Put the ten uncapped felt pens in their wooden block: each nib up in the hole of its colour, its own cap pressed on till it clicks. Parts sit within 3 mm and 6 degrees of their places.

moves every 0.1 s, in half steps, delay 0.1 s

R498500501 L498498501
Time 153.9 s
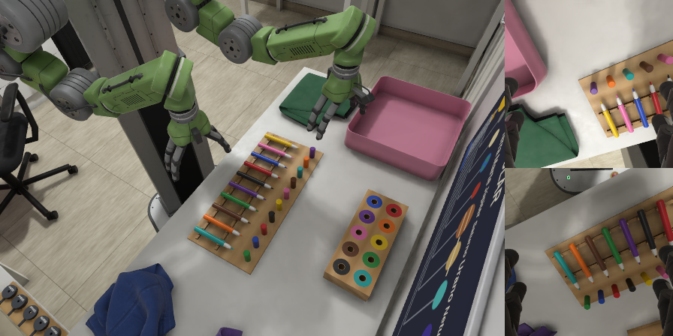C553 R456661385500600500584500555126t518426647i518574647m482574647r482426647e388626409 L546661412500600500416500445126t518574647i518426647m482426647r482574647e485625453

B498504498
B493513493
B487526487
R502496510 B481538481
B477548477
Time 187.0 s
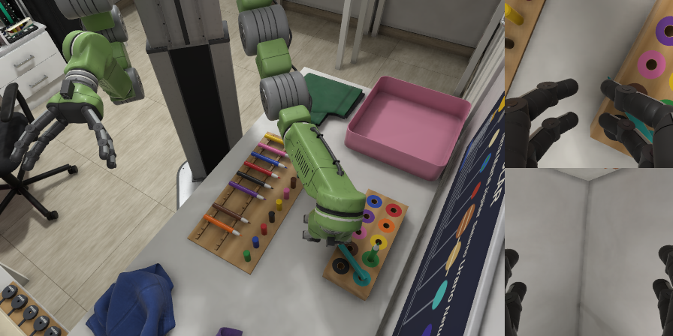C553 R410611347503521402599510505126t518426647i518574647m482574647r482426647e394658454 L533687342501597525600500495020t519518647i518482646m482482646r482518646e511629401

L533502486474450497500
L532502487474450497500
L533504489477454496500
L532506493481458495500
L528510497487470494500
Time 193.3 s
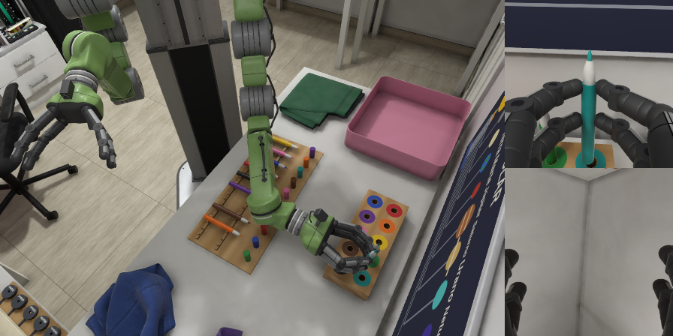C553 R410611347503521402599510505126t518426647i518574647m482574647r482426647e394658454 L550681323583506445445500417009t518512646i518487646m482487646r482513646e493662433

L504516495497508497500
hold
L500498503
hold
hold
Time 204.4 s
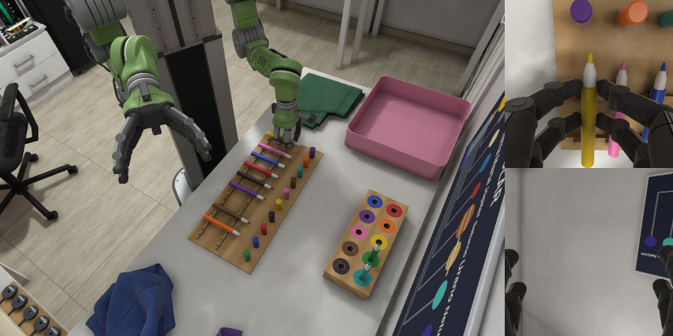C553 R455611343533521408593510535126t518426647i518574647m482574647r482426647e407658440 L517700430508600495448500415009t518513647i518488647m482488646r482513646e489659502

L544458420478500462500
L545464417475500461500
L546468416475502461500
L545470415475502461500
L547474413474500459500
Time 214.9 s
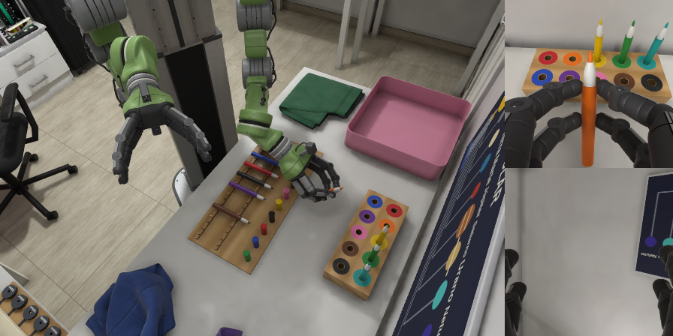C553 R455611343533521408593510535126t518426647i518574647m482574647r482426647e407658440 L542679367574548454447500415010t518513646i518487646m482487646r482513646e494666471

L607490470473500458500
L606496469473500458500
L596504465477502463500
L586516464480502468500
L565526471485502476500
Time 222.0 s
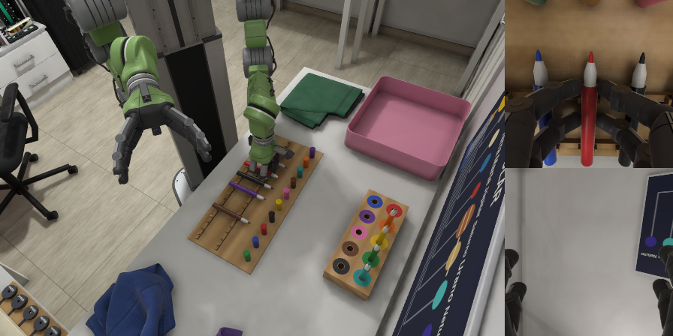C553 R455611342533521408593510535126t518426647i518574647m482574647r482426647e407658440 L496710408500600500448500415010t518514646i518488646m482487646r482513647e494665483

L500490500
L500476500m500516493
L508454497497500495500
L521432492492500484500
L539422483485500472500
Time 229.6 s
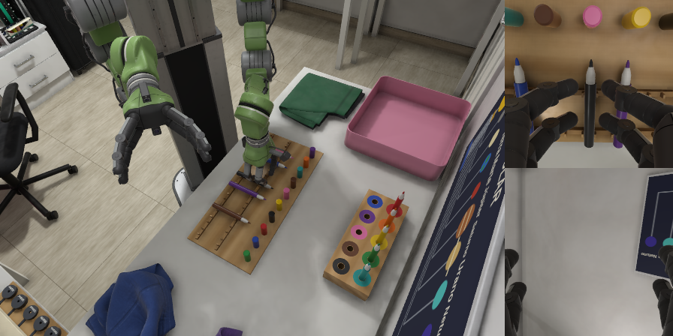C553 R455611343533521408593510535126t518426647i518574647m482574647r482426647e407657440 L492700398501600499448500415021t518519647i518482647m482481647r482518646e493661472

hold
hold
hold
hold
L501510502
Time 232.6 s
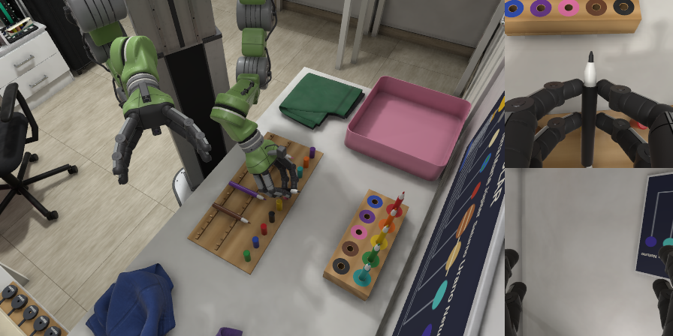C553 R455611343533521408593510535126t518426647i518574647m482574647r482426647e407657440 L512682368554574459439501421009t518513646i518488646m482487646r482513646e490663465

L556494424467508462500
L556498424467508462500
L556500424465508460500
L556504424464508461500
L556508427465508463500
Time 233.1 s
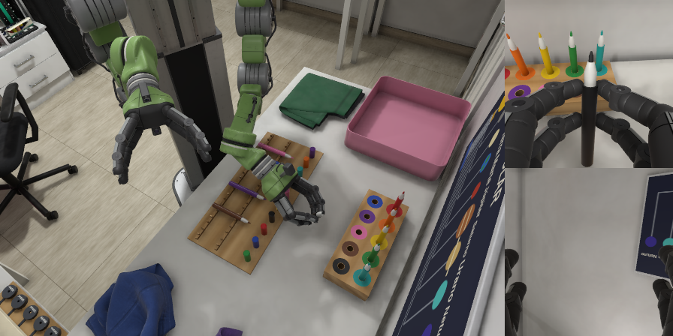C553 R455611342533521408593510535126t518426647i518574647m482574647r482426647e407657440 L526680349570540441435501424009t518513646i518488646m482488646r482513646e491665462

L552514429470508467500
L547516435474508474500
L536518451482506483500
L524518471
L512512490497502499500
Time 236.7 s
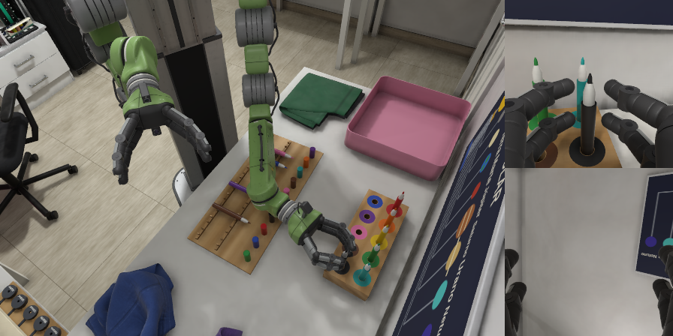C553 R455611342533521408593510535126t518426647i518574647m482574647r482426647e407657440 L540689329572507431431499428027t518521647i518479647m482479647r482521647e494662447

L451478531525500524500
L436492541531500530500
L426502547534500535500t500497500i500503500m500503500r500497500
L421508547536500539500t500496499i500505499m500505499r500495499
L421512547539500539500t500498500i500502500m500502500r500498500
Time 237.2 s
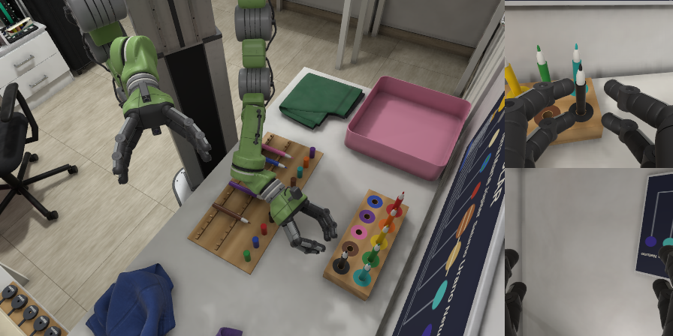C553 R455611343533521408593510535126t518426647i518574647m482574647r482426647e407657440 L525685339565544437431499428025t518520647i518480647m482480647r482520647e490662455

L421514547539500539500t500497499i500505499m500505499r500495499
L422516549538500538500t500500501i500499500m500499500r500501500
L424516548538496538500i500499500
L424518548539492539500
L426518547537486540500
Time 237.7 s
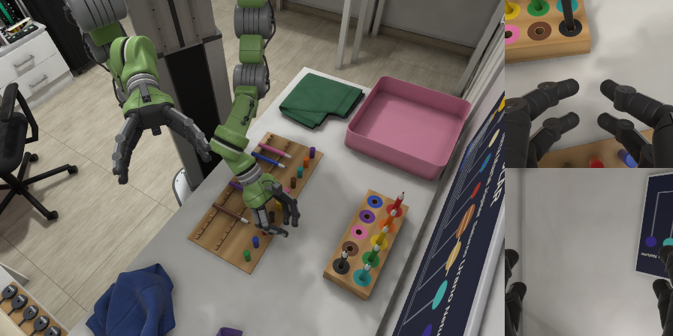C553 R455611342533521408593510535126t518426647i518574647m482574647r482426647e407657440 L503690352543580459431499427021t518518647i518482646m482482646r482518646e488657451

L429520545535482540500
L431522544533480541500e496482467
L431524544533480541500e499486472
L433524544529482538500e502490480
L440522540526484533500e502494489
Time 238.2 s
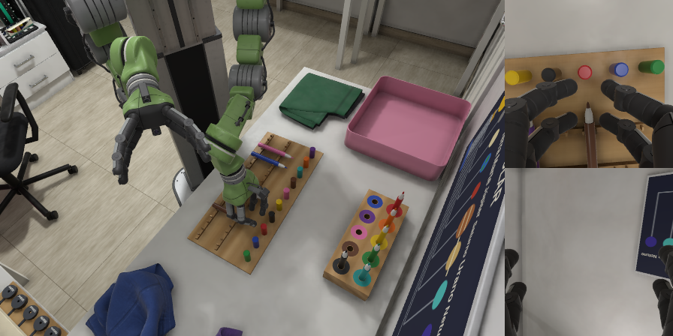C553 R455611342533521408593510535126t518426647i518574647m482574647r482426647e407658440 L483696364513599489442499418021t518518647i518481646m482481646r482519646e486653444

L455522533517488523500e501502497
L471518521509494511500e499506503
L486510511
hold
L501500502
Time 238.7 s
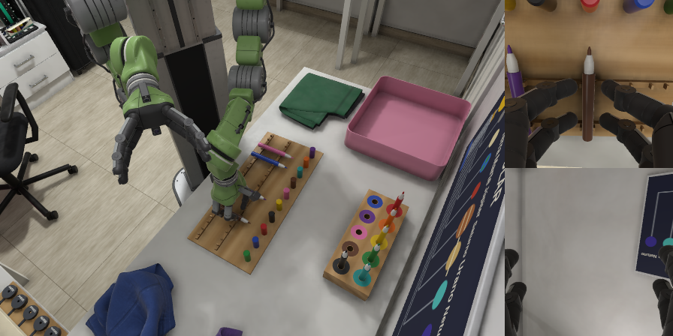C553 R455611343533521408593510535126t518426647i518574647m482574647r482426647e408658440 L473701370500600500448500415021t518518647i518481646m482481646r482519646e486654444

hold
hold
hold
L502510503
L500522504
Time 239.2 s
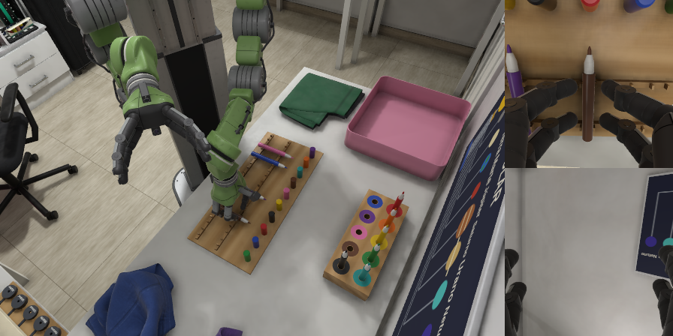C553 R455611342533521408593510535126t518426647i518574647m482574647r482426647e408658440 L473701370500600500448500415021t518518647i518481646m482481646r482519646e486654444

L499530503
L500532500
L501528502
L502520503498500501500t500496499i500502500m500502500r500498500
L499510503t500494499i500504500m500504500r500496500
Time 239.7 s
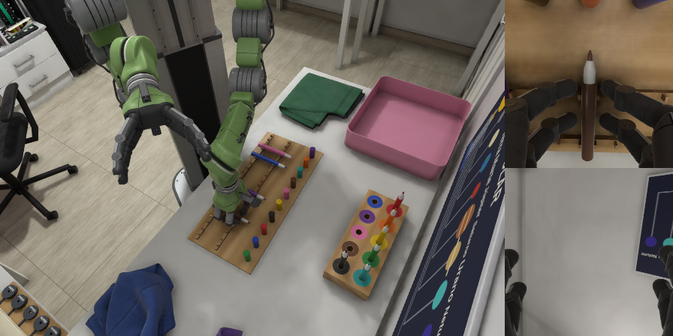C553 R455611342533521408593510535126t518426647i518574647m482574647r482426647e408658440 L473709370500600500448500415021t518518647i518481646m482481646r482519646e486656445

Li500504500
L501500502t500495500i500505500m500504500r500496500
Lt500501500i500505500m500504500r500496500
Lt500501500i500499500m500504500r500496500
Li500499500m500499500r500499500
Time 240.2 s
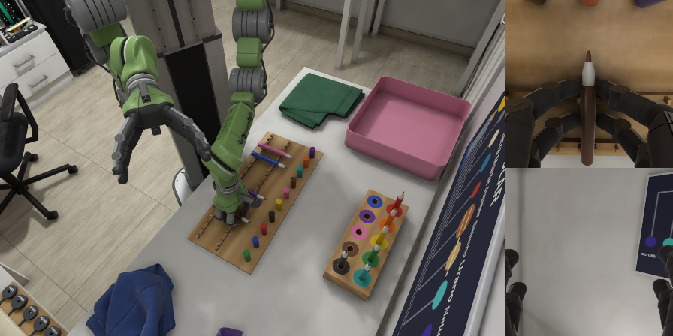C553 R455611342533521408593510535126t518426647i518574647m482574647r482426647e408658440 L473710370500600500448500415013t518514647i518485647m482485647r482514647e486656446

Lt500493498i500506498m500505498r500495498
Lt500489497i500514495m500512495r500488495
Lt500487495i500519492m500517493r500484493
Lr500484493
hold
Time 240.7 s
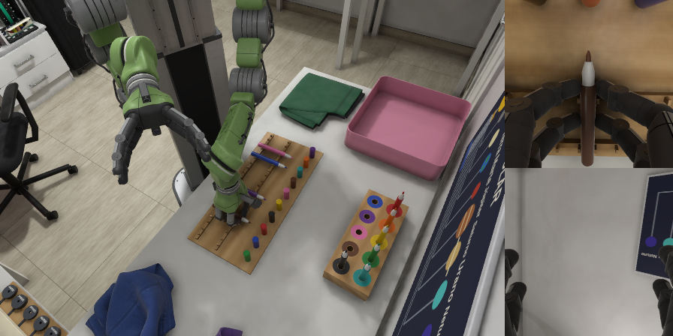C553 R455611342533521408593510535126t518426647i518574647m482574647r482426647e408658440 L474710370500600500448500415010t518512646i518486646m482486646r482513646e486656446

Li500517493
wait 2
L502486503
L506470501499500498500
L520452494494502490500
L537440488487502480500
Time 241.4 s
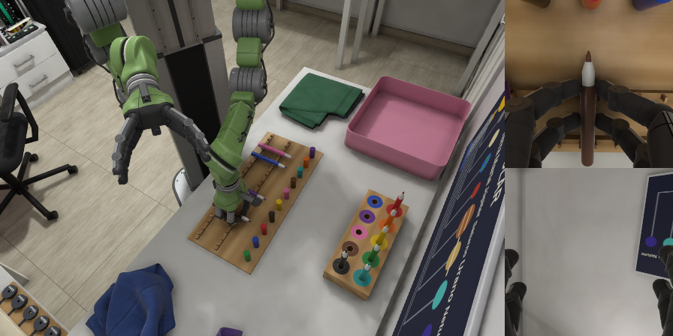C553 R455611342533521408593510535126t518426647i518574647m482574647r482426647e408658440 L475706370501600499448500415010t518512646i518486646m482487646r482512646e486655446

L552438481480504468500
L563446477475504461500
L571454474473504458500
L576458474473504458500
L577462473472504456500
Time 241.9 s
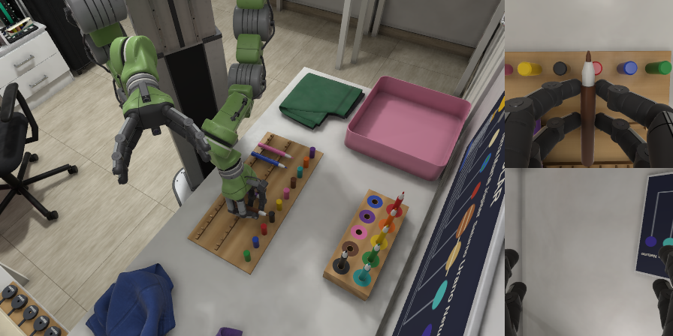C553 R455611342533521408593510535126t518426647i518574647m482574647r482426647e408658440 L491692363531593479445499417010t518512646i518486646m482487646r482512646e486656450

L576466471471506457500
L579472471471506457500
L581474470471504457500
L582478472469504458500
L583480471469506458500
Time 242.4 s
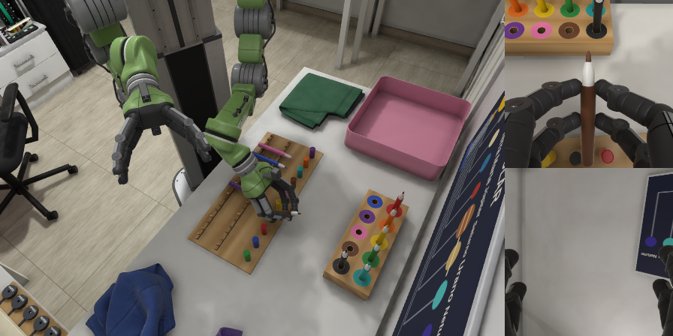C553 R455611342533521408593510535126t518426647i518574647m482574647r482426647e408658440 L510684355558570458441500419010t518512646i518486646m482487646r482512646e488660455

L582486469469506458500
L584488468467504459500
L587494469467506459500
L584500468468506461500
L576510471471506466500
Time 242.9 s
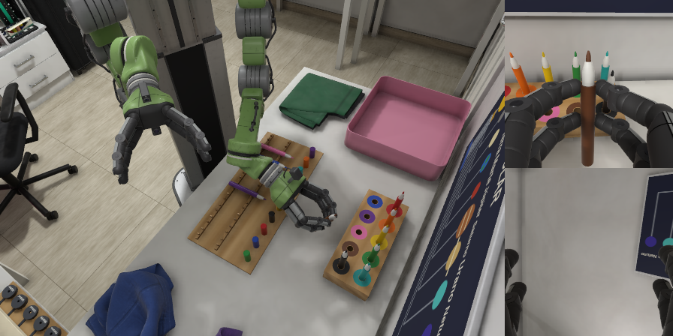C553 R455611342533521408593510535126t518426647i518574647m482574647r482426647e408658440 L536678345576527440438500422010t518512646i518486646m482487646r482512646e493666460

L565520476476506473500
L543528485485504484500
L522528493493502493500r500486494
L507516500
L501504502
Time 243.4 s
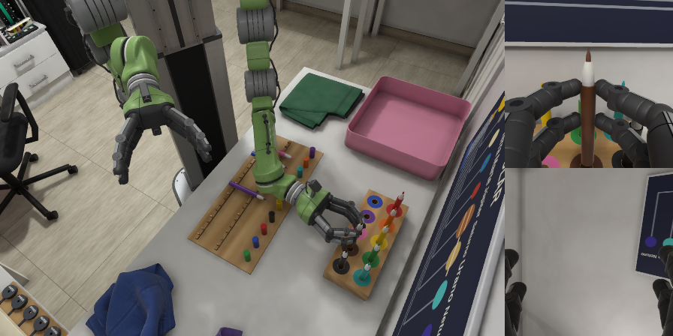C553 R455611342533521408593510535126t518426647i518574647m482574647r482426647e408658440 L548683340577505436436500423010t518512646i518486646m482487646r482512646e495666456

hold
hold
L500506500501500497500
L500512500
L498516501501500497500
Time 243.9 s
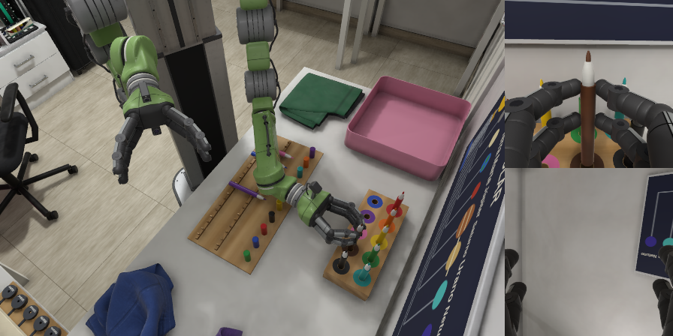C553 R455611343533521408593510535126t518426647i518574647m482574647r482426647e408658440 L548684340577504436436501423010t518512646i518486646m482487646r482512646e495666456

L499518503
L499526503
L499530503t500491496i500513495m500512495r500489496
L499528503t500497499i500505499m500504499r500496499
L498522501t500501500i500499500m500499500r500501500
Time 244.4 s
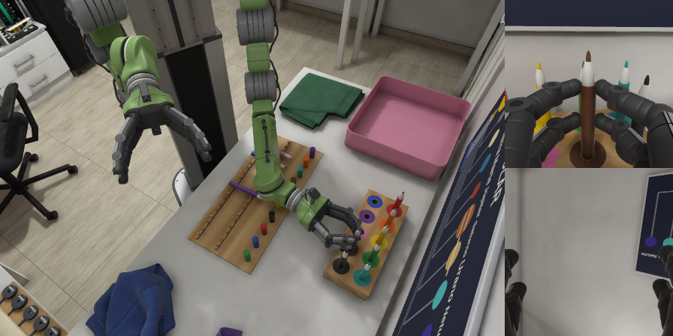C553 R455611343533521408593510535126t518426647i518574647m482574647r482426647e408658440 L548691340577503436436502423010t518512646i518486647m482486646r482513646e495666454

L499516503t500501500i500499500m500499500r500501500
L501508502t500502500i500498500m500498500r500502500
L501502502t500502500i500498500m500498500r500502500
Lt500507500i500495500m500494500r500506500
Lt500507500r500506500
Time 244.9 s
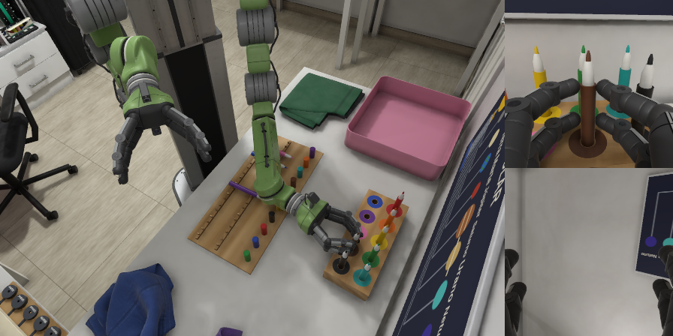C553 R455611342533521408593510535126t518426647i518574647m482574647r482426647e407658440 L548694340577503436436502423016t518515647i518483647m482484647r482515646e495665453

hold
Lr500503500
hold
hold
L498496501
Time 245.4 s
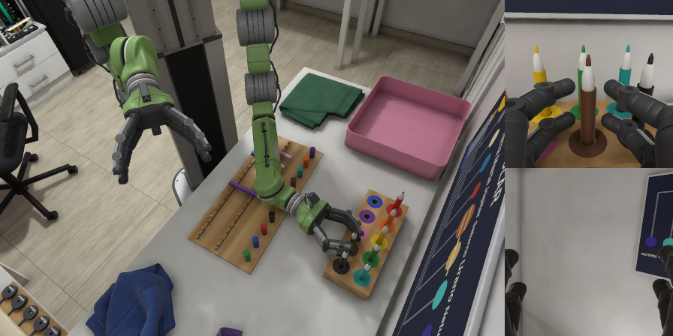C553 R455611342533521408593510535126t518426647i518574647m482574647r482426647e407658440 L548694340577503436436502423026t518521647i518479647m482479647r482521646e495666453

hold
L499498503
hold
hold
hold
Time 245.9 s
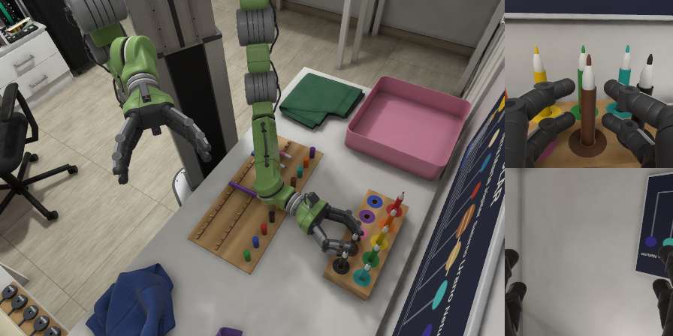C553 R455611342533521408593510535126t518426647i518574647m482574647r482426647e408658440 L548694340577503436436502423026t518521647i518479647m482479647r482521646e495666453

hold
hold
L498484501501500502500
L499468503
L499450506507500507500
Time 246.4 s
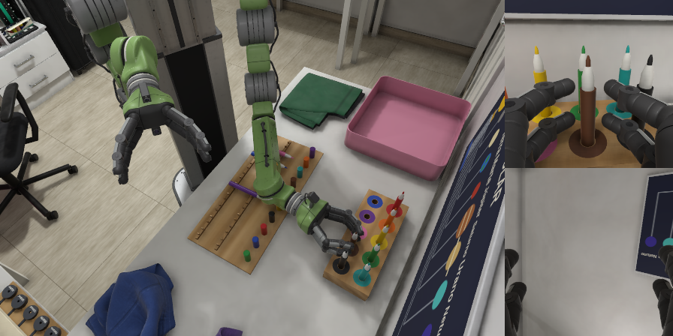C553 R455611342533521408593510535126t518426647i518574647m482574647r482426647e407658440 L548692340577504436436501423026t518521647i518479647m482479647r482521646e495666454

L497440514511500514500
L485438536516500521500
L473450562522500527500
L463464580526500531500
L458476591529500534500
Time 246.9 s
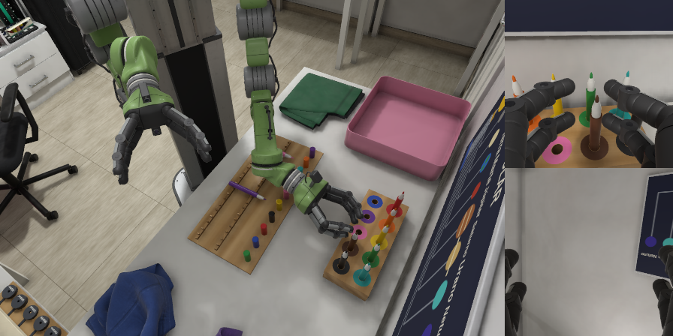C553 R455611342533521408593510535126t518426647i518574647m482574647r482426647e407658440 L544679349574526438435501424026t518521647i518479647m482479647r482521646e494666467

L458488595530498536500
L458496595530498536500t500497500i500503499m500503500r500498500
L457502596531496537500t500497499i500505498m500504499r500496499
L457506596531494537500t500493498i500511496m500510497r500491497
L458512595531492537500t500499500i500501500m500501500r500499500e501490521
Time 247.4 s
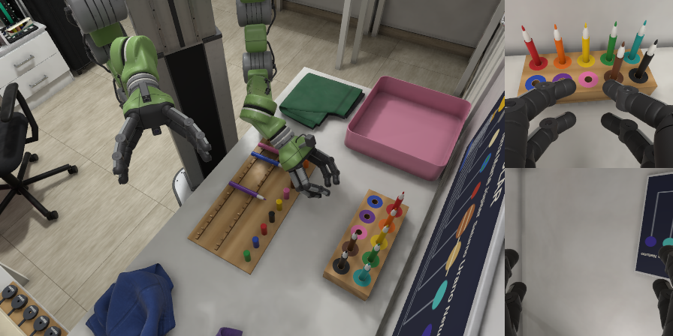C553 R455611343533521408593510535126t518426647i518574647m482574647r482426647e408658440 L533677372561560448435500424022t518519647i518481646m482480646r482520646e494664478

L461516596530490536500t500496499i500504499m500505499r500496499e500490519
L460520594530490536500t500502501i500495502m500496502r500503502
L460524594531490537500t500502501
L462528593531490537500
L463532592529490538500
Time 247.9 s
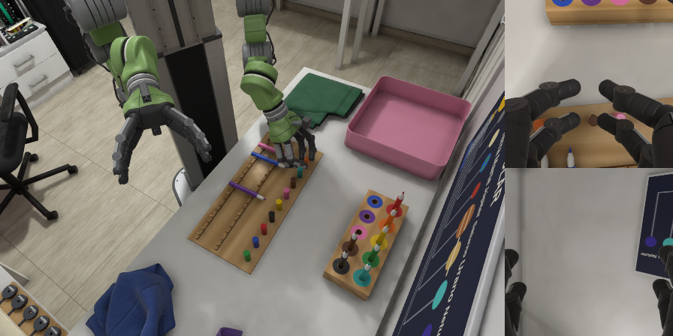C553 R455611342533521408593510535126t518426647i518574647m482574647r482426647e407658440 L520683399536589473440500420019t518518646i518483646m482482647r482518646e493660487

L464540589529490538500
L465548586527490540500
L469554579524490534500
L474556568521492529500
L482548547513494518500
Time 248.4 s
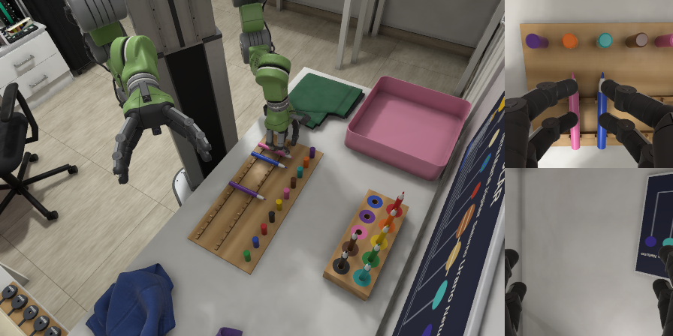C553 R455611343533521408593510535126t518426647i518574647m482574647r482426647e407658440 L511693420508599493446499416021t518518647i518482646m482482647r482518647e492658495

L488534526507498507500
L494518513
hold
hold
hold
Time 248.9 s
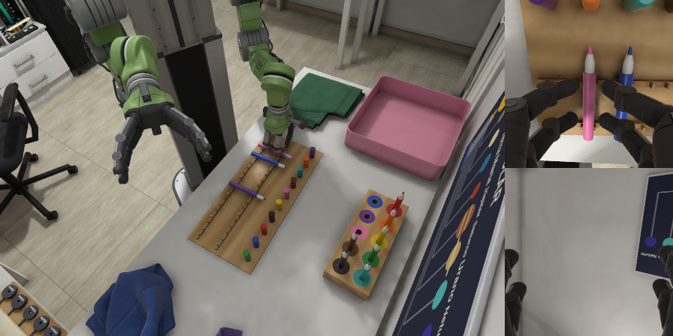C553 R455611343533521408593510535126t518426647i518574647m482574647r482426647e407658440 L508701427500600500448500415021t518518647i518482646m482481647r482518647e491659499

L500510500
L500522500500498500500
L500532500
L500534500
L498528501
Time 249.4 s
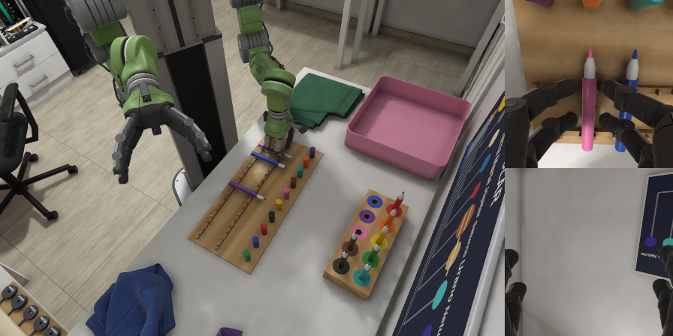C553 R455611343533521408593510535126t518426647i518574647m482574647r482426647e407658440 L508707427500600500448500414021t518518647i518482646m482481647r482518647e491661499

L498518501t500497500i500502500m500503500r500497500
L499510503t500495500i500504500m500505500r500495500
L501504502t500495500m500506500
Lt500495500i500504500m500506500r500495500
Lt500494500i500505500m500503500r500495500
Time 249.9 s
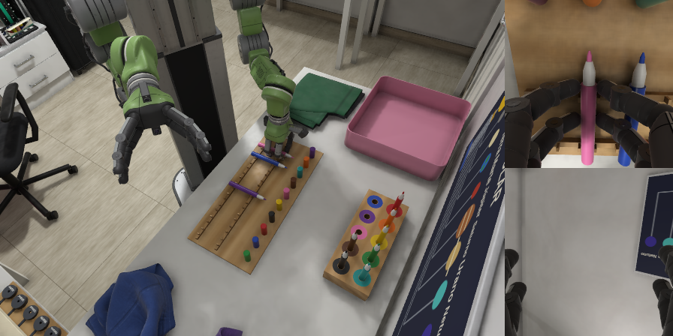C553 R455611343533521408593510535126t518426647i518574647m482574647r482426647e407658440 L508710427500600500448500414013t518514647i518485647m482486647r482514647e490662500

Lt500498499i500501500m500503499r500498499
L498500501t500495497i500508497m500510496r500492496
L498498501t500491495i500514494m500516493r500486494
L500486500t500488494i500517492m500519491r500483492
L502468499499500498500m500518492r500484493
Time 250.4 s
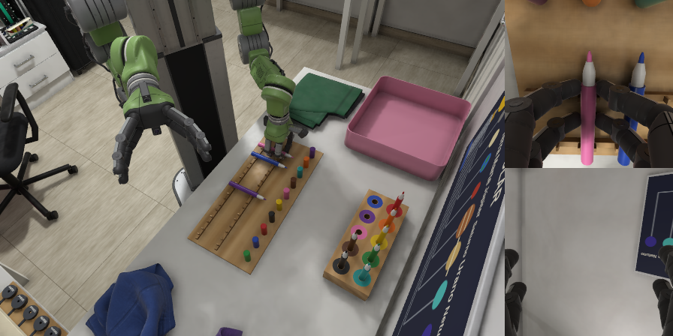C553 R455611343533521408593510535126t518426647i518574647m482574647r482426647e407658440 L508709427500600500448500414010t518513646i518486646m482487647r482513646e490662500

L507444489494502490500t500489495
L513426475487502480500i500514494m500516493
L524426459481502470500
L534436445475502461500
L542446431473502458500
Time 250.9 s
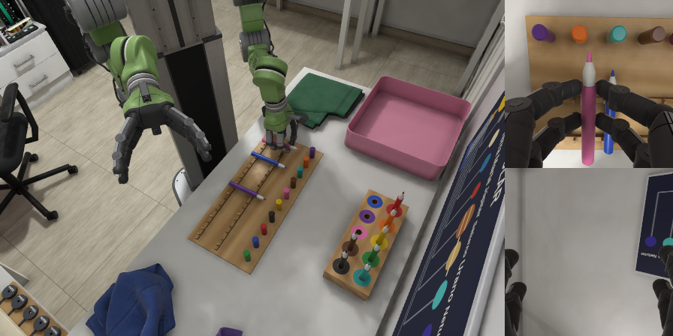C553 R455611343533521408593510535126t518426647i518574647m482574647r482426647e407658440 L512694419517598489447500415010t518512646i518487646m482487646r482513646e492659498

L545456425473502458500
L545466422473502458500
L547474421473504458500
L549480420473504458500
L551484420472504459500
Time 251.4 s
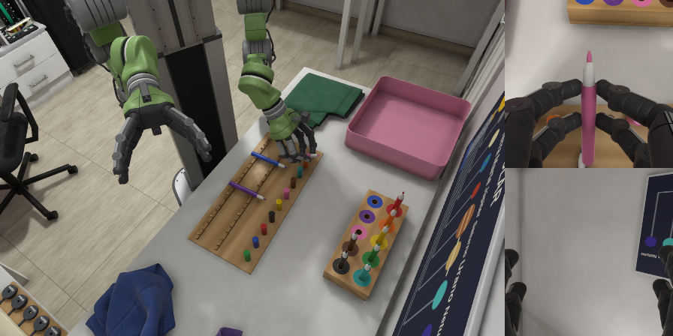C553 R455611343533521408593510535126t518426647i518574647m482574647r482426647e407658440 L527683396554577465445501417009t518512646i518487646m482487646r482513646e493664489

L551490420471502457500
L550494419469502458500
L551498416469504458500
L554502416472504459500
L553504419472504459500
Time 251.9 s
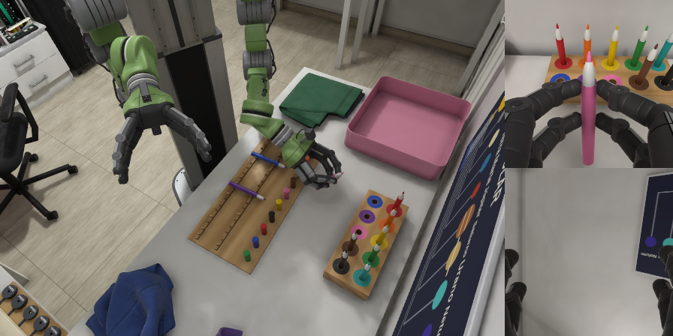C553 R455611343533521408593510535126t518426647i518574647m482574647r482426647e407658440 L540680375574544450444500417009t518512646i518487646m482487646r482513646e493667484

L553508419470504460500
L548514422472504463500
L545516429478504469500
L533516448487504480500
L523516469495502492500
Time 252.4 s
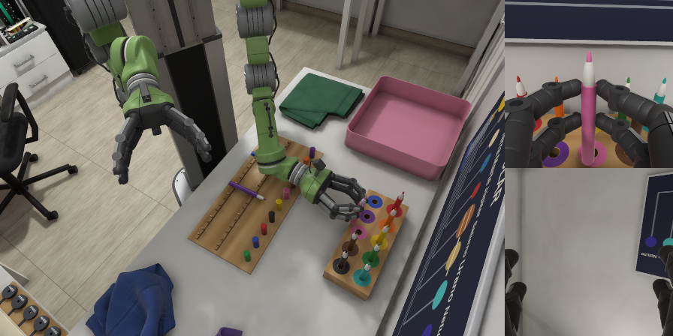C553 R455611342533521408593510535126t518426647i518574647m482574647r482426647e407658440 L554682353581505442441500419009t518512646i518487646m482487646r482513646e495669466

L511512488
hold
hold
hold
L502504503
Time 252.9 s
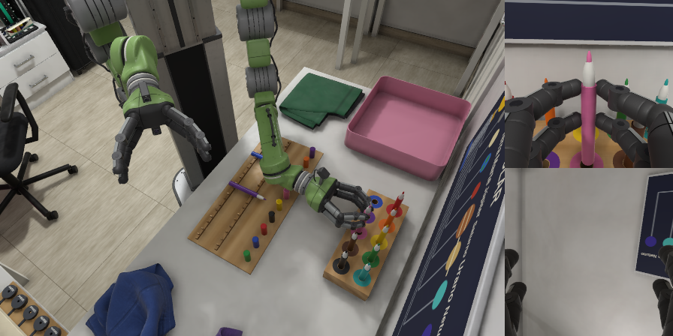C553 R455611343533521408593510535126t518426647i518574647m482574647r482426647e407658440 L555683352581504441441500419009t518512646i518487646m482487646r482513646e496668464

L504510502502500499500
L501516502
L499520503
L499528503
L499534503t500492497i500511496m500512495r500487495
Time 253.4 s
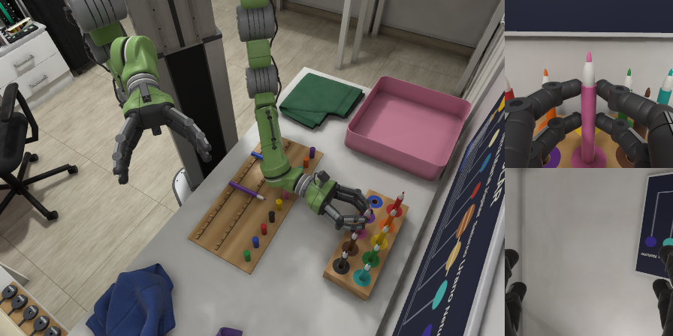C553 R455611343533521408593510535126t518426647i518574647m482574647r482426647e407658440 L555688352581505441441501419009t518512646i518487646m482487646r482513646e496668463

L499532503t500497499i500504499m500504499r500496499
L499526503t500501500i500499500m500499500r500501500
L499518503t500501500i500499500m500499500r500501500
L498508501t500502500i500498500m500498500r500502500
Lt500502500i500498500m500498500r500502500
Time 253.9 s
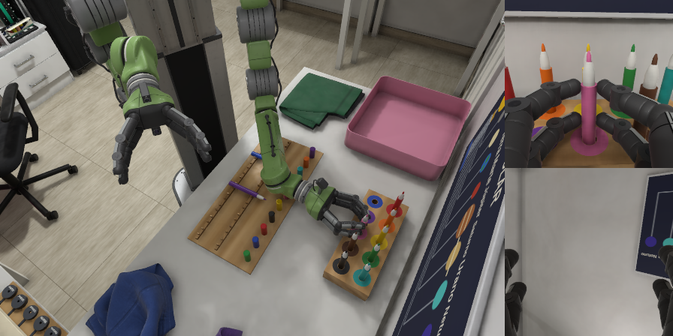C553 R455611342533521408593510535126t518426647i518574647m482574647r482426647e407658440 L555694352581504442441501419014t518514647i518485646m482485647r482515647e496668462

Lt500506500i500494500m500494500r500506500
Lt500506500m500494500
hold
Lm500497500
Lt500501500r500501500
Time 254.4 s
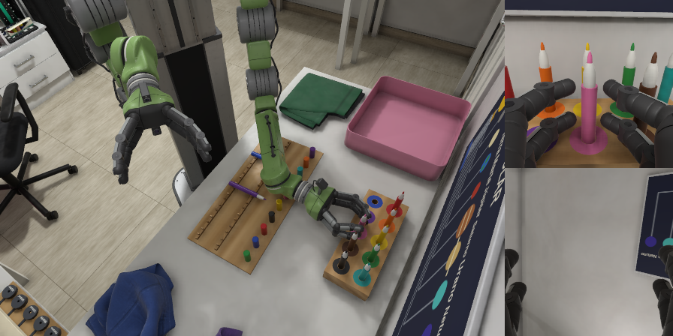C553 R455611342533521408593510535126t518426647i518574647m482574647r482426647e407658440 L555695352581505441441501419026t518521647i518479646m482479647r482521647e496668462

hold
hold
hold
hold
hold
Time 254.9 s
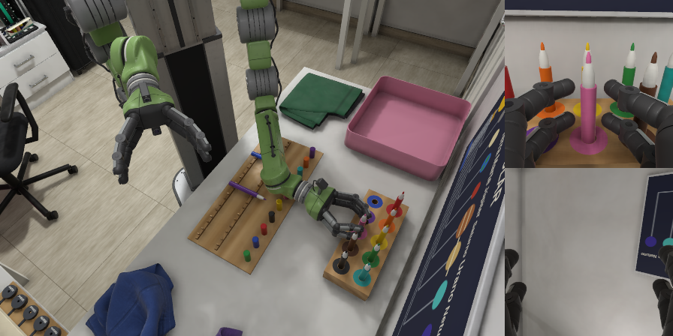C553 R455611343533521408593510535126t518426647i518574647m482574647r482426647e407658440 L555695352581505441441501419027t518521647i518479646m482479647r482521647e496668462

hold
hold
hold
hold
hold
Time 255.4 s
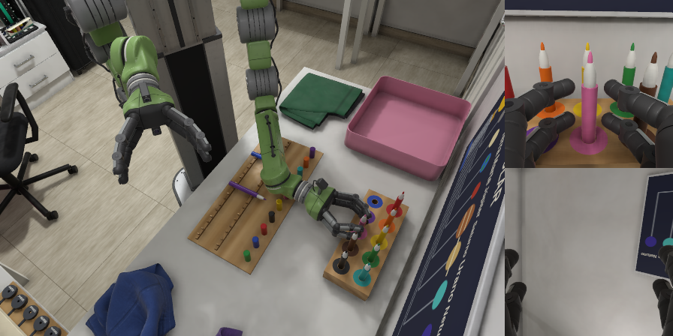C553 R455611342533521408593510535126t518426647i518574647m482574647r482426647e407658440 L555695352581505441441501419027t518521647i518479646m482479647r482521647e496668462

hold
hold
L501484502501500502500
L501468502502500503500
L498456504505500508500
